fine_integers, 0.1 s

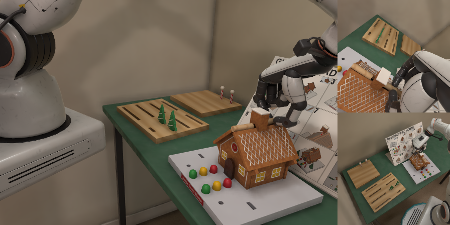R 450 -419 925, 0 0 -100, 52 86 0, 0, tips 25 50 154, 26 80 157, 9 64 89, -14 60 80, -31 59 73. Base. Camera -176 -561 1181, 75 55 -37, 60 -80 3
45028,-41888,92463,8446,30256,-6,20,2461,5023,15408,2584,7971,15660,938,6374,8927,-1407,5994,7964,-3094,5914,7262,0,0,0

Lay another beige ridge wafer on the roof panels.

45029,-41887,92479,8446,30251,-4,0,2461,4923,15408,2584,8070,15660,940,6382,8927,-1428,6035,7925,-3015,5863,7322,-5,1,0
